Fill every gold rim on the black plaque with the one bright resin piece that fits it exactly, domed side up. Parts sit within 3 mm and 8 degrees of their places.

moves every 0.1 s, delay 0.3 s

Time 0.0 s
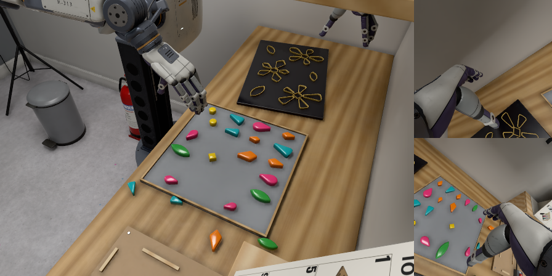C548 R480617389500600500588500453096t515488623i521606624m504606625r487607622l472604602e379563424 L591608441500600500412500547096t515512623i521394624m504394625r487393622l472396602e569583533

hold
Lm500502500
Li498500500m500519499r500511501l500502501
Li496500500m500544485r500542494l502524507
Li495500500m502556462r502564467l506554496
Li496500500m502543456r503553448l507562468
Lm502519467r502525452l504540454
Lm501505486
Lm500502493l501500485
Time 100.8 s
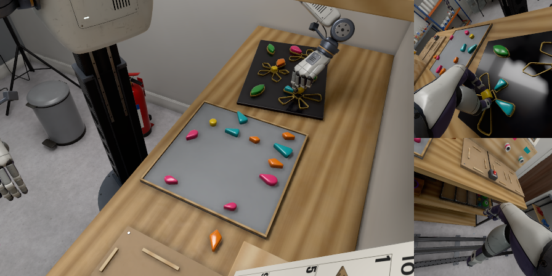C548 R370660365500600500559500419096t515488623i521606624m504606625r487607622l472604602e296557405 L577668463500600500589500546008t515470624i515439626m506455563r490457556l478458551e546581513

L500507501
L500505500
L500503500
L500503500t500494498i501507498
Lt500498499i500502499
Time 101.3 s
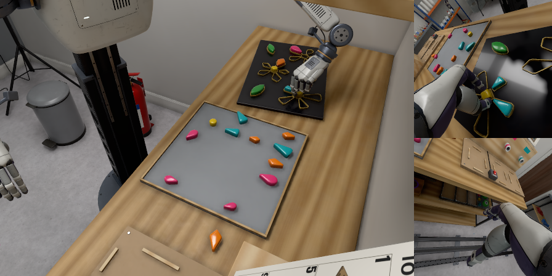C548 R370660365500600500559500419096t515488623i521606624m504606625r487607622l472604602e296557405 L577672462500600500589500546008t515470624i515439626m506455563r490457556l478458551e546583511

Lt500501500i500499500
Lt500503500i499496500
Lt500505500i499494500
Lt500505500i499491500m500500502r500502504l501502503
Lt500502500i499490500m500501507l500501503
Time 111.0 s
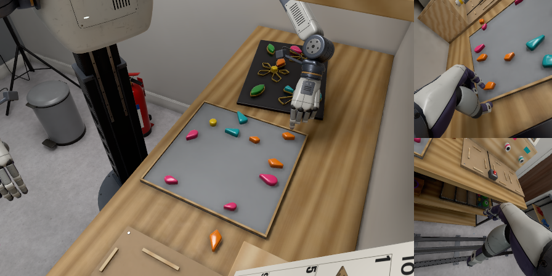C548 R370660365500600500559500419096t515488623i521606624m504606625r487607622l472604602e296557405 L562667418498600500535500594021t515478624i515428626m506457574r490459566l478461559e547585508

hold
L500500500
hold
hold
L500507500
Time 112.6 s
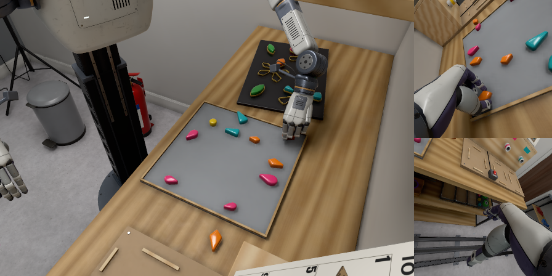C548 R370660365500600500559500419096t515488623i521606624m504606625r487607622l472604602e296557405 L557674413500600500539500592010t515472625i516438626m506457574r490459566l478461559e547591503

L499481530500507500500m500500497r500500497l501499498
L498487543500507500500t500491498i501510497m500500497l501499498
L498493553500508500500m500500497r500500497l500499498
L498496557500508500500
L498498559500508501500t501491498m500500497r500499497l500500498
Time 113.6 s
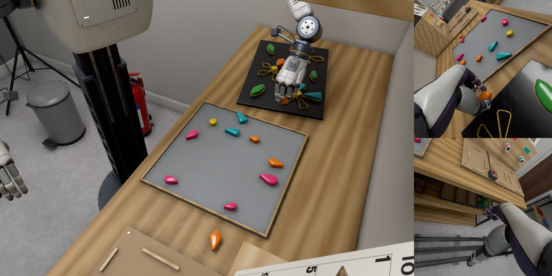C548 R370660365500600500559500419096t515488623i521606624m504606625r487607622l472604602e296557405 L557664448500600500557500583009t515472624i515439626m507456567r490459558l479460553e543567523

L497500559500508501500
L497500558500508500500m500498499r500499500l500499499
L497502559501509500500
L498504558501509500500
L498507554500508500500
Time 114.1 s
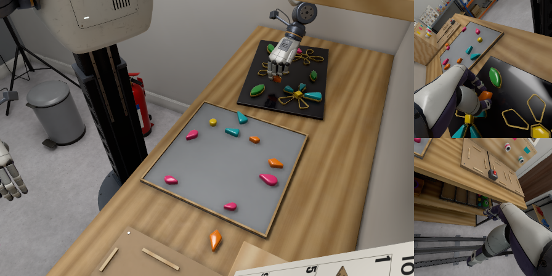C548 R370660365500600500559500419096t515488623i521606624m504606625r487607622l472604602e296557405 L556664478500600500567500574009t515472624i515439626m507456563r490458556l478459551e539552528

L498509548500508500500e497506505
L498509535500507501500e497509505
L499507523501505500500
L500505512501503500500
hold
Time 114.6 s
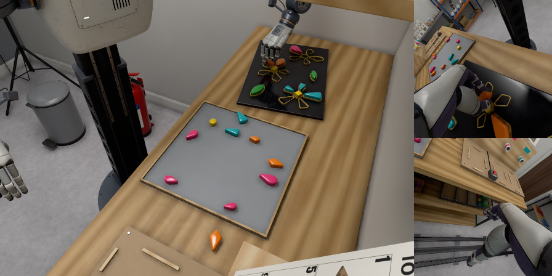C548 R370660365500600500559500419096t515488623i521606624m504606625r487607622l472604602e296557405 L555666506500600499577500563010t515472624i515439626m507455562r490457556l478458551e537549530

hold
hold
hold
L499504499
L498509498501500499500
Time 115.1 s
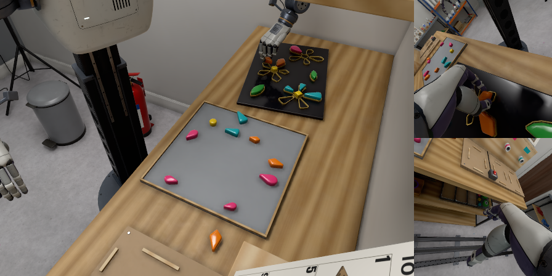C548 R370660365500600500559500419096t515488623i521606624m504606625r487607622l472604602e296557405 L555668512500600500580500559010t515472624i515439626m507455562r490457556l478458551e537551531

L498511498
L499508499
L500506500
L500505500
L499504501
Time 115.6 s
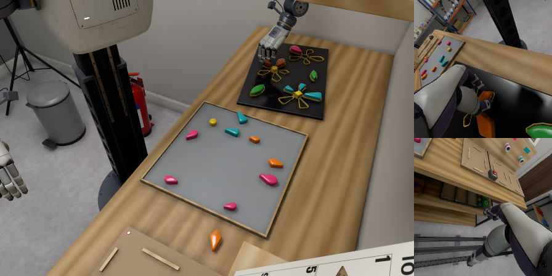C548 R370660365500600500559500419096t515488623i521606624m504606625r487607622l472604602e296557405 L555672512501600501580499559010t515472624i515439626m507455562r490457556l478458551e538553530

Lt501493498i501507498
L499501501t500498500i500502500
Lt500501500i500499500
Lt500503500i499497500
Lt501505500i500495500
L500501500t501505500i500492500m500502504r500502503l500502503
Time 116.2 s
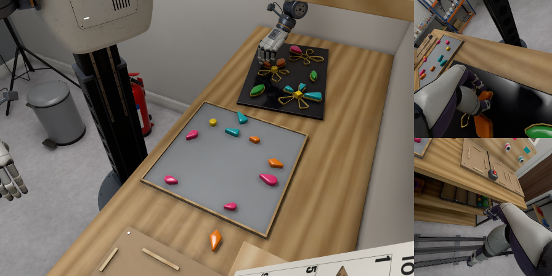C548 R370660365500600500559500419096t515488623i521606624m504606625r487607622l472604602e296557405 L555673512501600501580499559011t515472624i515438626m507455562r490457556l478458551e538555530

Lt500502500m500503505r500501503
Lt500499500i500497500m500501505r500502507l501502506
L500499500m500500506r500500504l501501503
L500495500m499500506r500501503
L500489499m499500506r500500502l501501503
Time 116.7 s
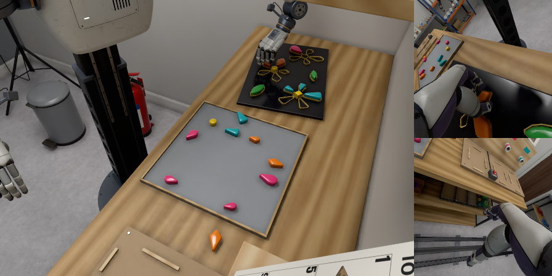C548 R370660365500600500559500419096t515488623i521606624m504606625r487607622l472604602e296557405 L554674512501600501580499559019t515477624i515430626m507457567r490458559l478460553e538555530

L498484494500499500500m500500502r500500502
L495483486500498500500t500503500i500497500m500499502r500500502
L491485474500497500500r500500502
L487489463499496500500l500500501
L484494455499496501500r500501501
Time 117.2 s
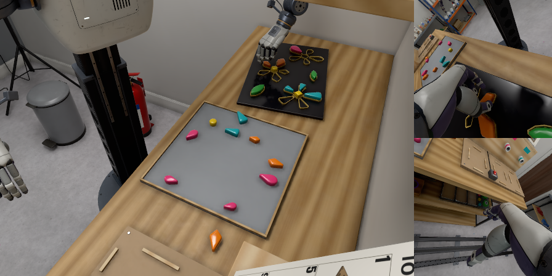C548 R370660365500600500559500419096t515488623i521606624m504606625r487607622l472604602e296557405 L554669511501600501580499560017t515476624i515430626m506457573r490459564l479461558e537551531

L482497451500497501500
L481499450500497500500
L482499450499496500500
L482500450499496500500
L482500450499496500500
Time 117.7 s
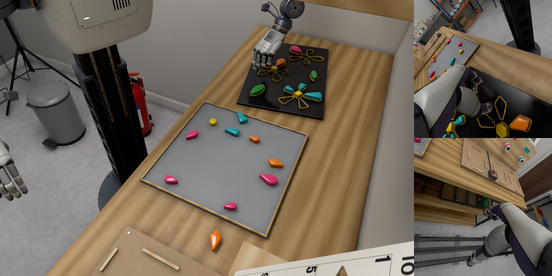C548 R370660365500600500559500419096t515488623i521606624m504606625r487607622l472604602e296557405 L546665490500600501576499565022t515479624i515427626m506456574r490460566l479461559e536548531

L482500449499497500500
L482500450500497500500
L482500450500496501500
L481499450499496501500
L482499449499496500500
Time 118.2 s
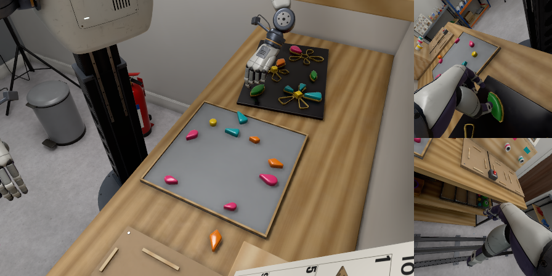C548 R370660365500600500559500419096t515488623i521606624m504606625r487607622l472604602e296557405 L536665465501600500572499569022t515479624i515427626m506456574r490460566l479461559e539554529

L482500450500496500500
L482502450500496500500
L481503450500496500500e509535475
L483506454500496500500
L485508459499496500500
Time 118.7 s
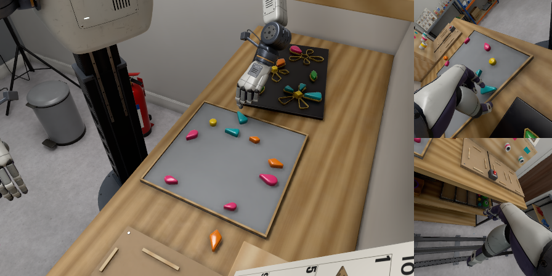C548 R370660365500600500559500419096t515488623i521606624m504606625r487607622l472604602e296557405 L526665439500600500567500574022t515479624i515427626m506456574r490460566l479461559e544569522

L489509470
L492507480500498500500
L497504491
L499502498
hold
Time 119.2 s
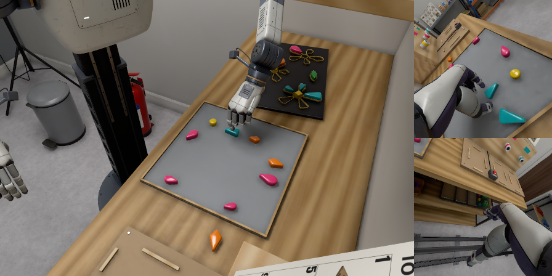C548 R370660365500600500559500419096t515488623i521606624m504606625r487607622l472604602e296557405 L519668419500600500563500577022t515479624i515427626m506456574r490460566l479461559e547585510

hold
L499506500
L499512500t500495500i500507500
L500514500
L501511500t500495500
L500507500t500495500i500507500
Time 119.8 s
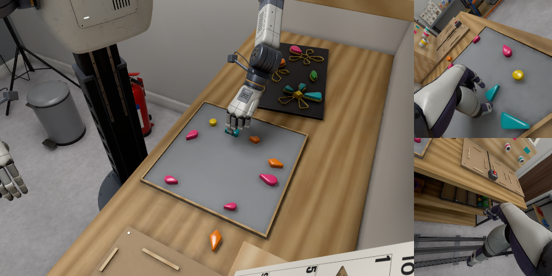C548 R370660365500600500559500419096t515488623i521606624m504606625r487607622l472604602e296557405 L518671417500600500562500578022t515479624i515427626m506456574r490460566l479461559e547588507

Li500507500
L500501500t499500500i500503499
L500500500t500496499i501506498m500500499
L500495500t500490497i501509496m500500497r500500497l501499498
L501488500t501490497i501508497
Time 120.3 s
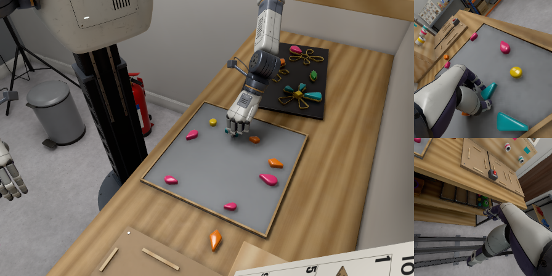C548 R370660365500600500559500419096t515488623i521606624m504606625r487607622l472604602e296557405 L518675417500600500563500578012t515473625i515435627m506456574r490460566l479461559e546590506

L507481499500505500500t501489498i501509498m500500497r500500497l501500497
L514478498500510500500t501490498m500500497r500500497l500500497
L526481498500515500500m500500497r500500497
L536487498500517500500t501491498m500500497r500500497l500500498
L544492500500518500500m500500497r500500497l500499498
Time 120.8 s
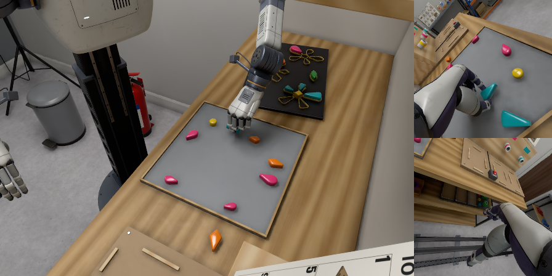C548 R370660365500600500559500419096t515488623i521606624m504606625r487607622l472604602e296557405 L520669417500600500566500575011t515472624i515436625m506456571r490460563l479461557e547588507

L548496503500519500500
L548498507500519500500m500500497r500499498l500499498
L548499512500519500500e505502483
L547500517500519500500m500500497r500499498l500499498e505500484
L544501522501518500500
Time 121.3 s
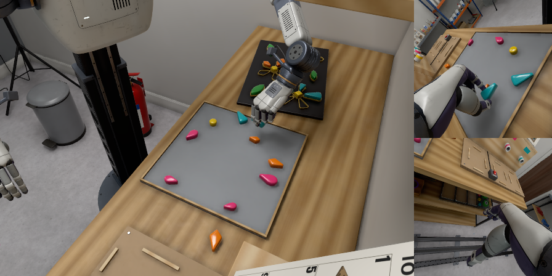C548 R370660365500600500559500419096t515488623i521606624m504606625r487607622l472604602e296557405 L540664417500600500586500551011t515472624i515436626m506456567r490460559l479460553e548588502

L541501527501519499500
L539500530501519499500m500499498r499499499l500499499
L535502534501519499500
L532504537501518499500
L528507537501518500500r500498500
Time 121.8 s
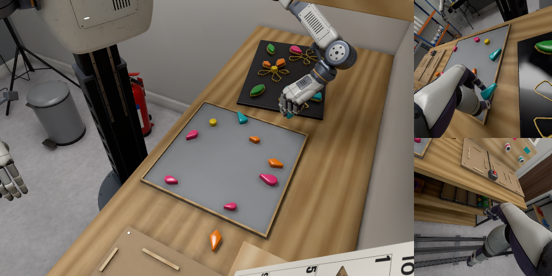C548 R370660365500600500559500419096t515488623i521606624m504606625r487607622l472604602e296557405 L563664428500600500598500520011t515472624i515436626m506456564r490459557l478459551e550589495

L523509534501518500500
L516510526501516499500
L509509518501513499500
L504505509500508499500
hold
